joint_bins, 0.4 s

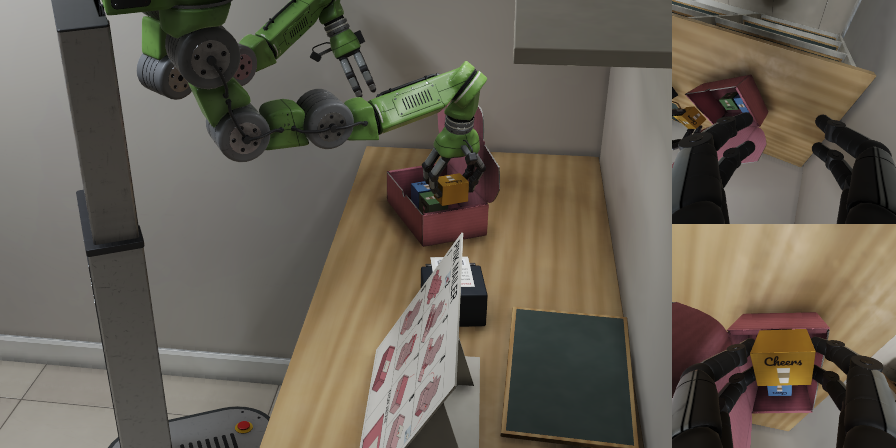R joints -4 18 56 26 53 -123 -131, 613 -110 998, 0 18 -98, -100 0 0, 57, tips 18 -37 146, 18 36 147, -18 36 147, -18 -37 147. L joints 26 -9 80 45 78 -134 -70, 553 296 1087, 30 -36 -88, 30 91 -27, 70, tips 18 43 147, 18 -43 147, -18 -43 147, -18 43 147. Torso joints 811. Base. Camera -163 -1822 1931, 25 84 -48, 95 -30 -3

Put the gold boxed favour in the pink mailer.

115 147 91 126 109 160 118 86 128 128 128 128 128 128 128 128 128 128 128 128 128 128 128 128 128 128 128 141 128 128 128 128 128 128 128 128 128 128 128 128 128 128 128 128
